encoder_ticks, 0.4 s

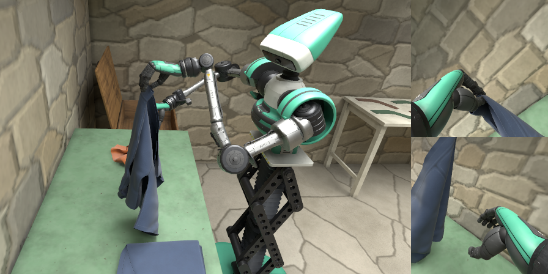R joints 65 69 -84 110 -165 5 -101, 532 -146 1131, 37 52 -77, 77 29 57, 63, tips 15 8 124, 21 86 126, 4 86 126, -13 86 122, -27 86 110. L joints 59 12 -31 113 3 -94 25, 555 74 1389, 59 8 -80, -80 12 -58, 0, tips 16 -37 126, 21 -51 126, 7 -49 126, -12 -47 122, -28 -49 109. Torso joints 429. Base. Camera 566 1079 1750, -21 -86 -47, -98 18 11
2784,2830,1096,3299,173,2108,894,63,15,8,124,21,86,126,4,86,126,-13,86,122,-27,86,110,2715,2184,1692,3332,2081,981,2333,0,16,-37,126,21,-51,126,7,-49,126,-12,-47,122,-28,-49,109,429,0,0,2048

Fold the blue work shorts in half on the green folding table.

2783,2830,1097,3300,173,2108,895,63,15,7,125,21,85,126,4,86,125,-13,86,122,-27,88,109,2716,2184,1692,3332,2082,980,2333,0,21,-80,102,19,-27,114,5,-37,119,-12,-47,122,-28,-49,109,429,0,0,2048
